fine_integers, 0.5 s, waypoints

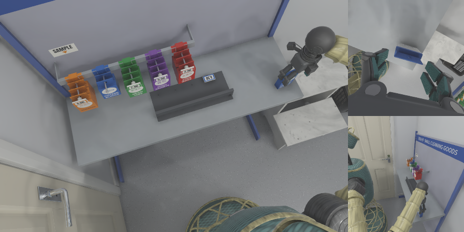R 552 -466 113, 0 0 -100, -1 -100 0, 90. Camera 257 143 1115, 33 -10 -94, -43 -90 -5
55232,-46619,11313,-31367,189,-41,8962

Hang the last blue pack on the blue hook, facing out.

55265,-46551,8185,-31384,183,-169,8963
